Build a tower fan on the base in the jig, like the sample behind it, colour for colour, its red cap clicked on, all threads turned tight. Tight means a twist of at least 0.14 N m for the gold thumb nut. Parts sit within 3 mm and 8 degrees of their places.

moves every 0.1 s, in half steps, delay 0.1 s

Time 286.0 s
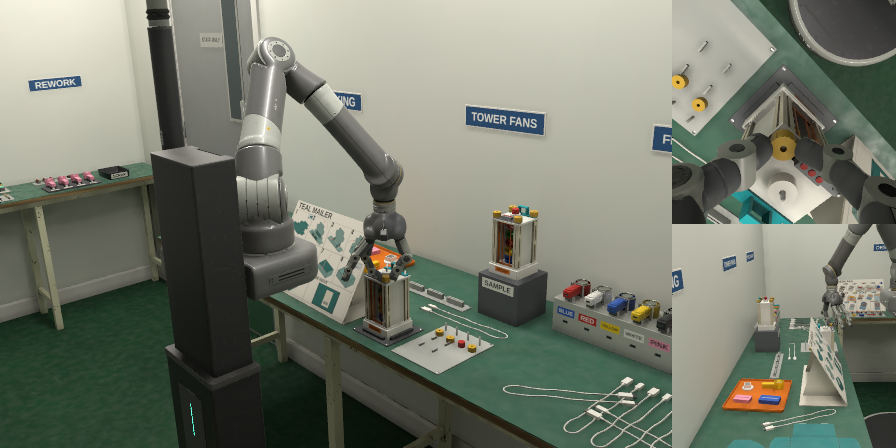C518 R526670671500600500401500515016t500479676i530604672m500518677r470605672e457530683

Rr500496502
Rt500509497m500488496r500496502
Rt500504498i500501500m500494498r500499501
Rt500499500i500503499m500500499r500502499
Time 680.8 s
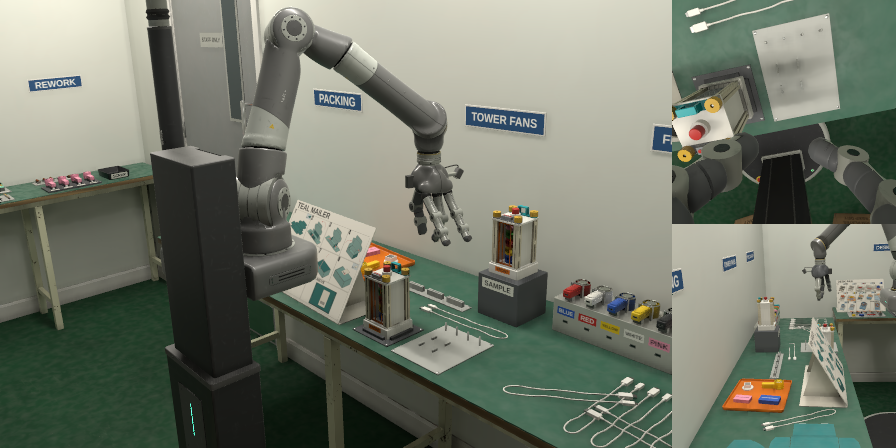C518 R553637660500600500541500409040t500467676i530625657m500530678r470625657e472513650

done
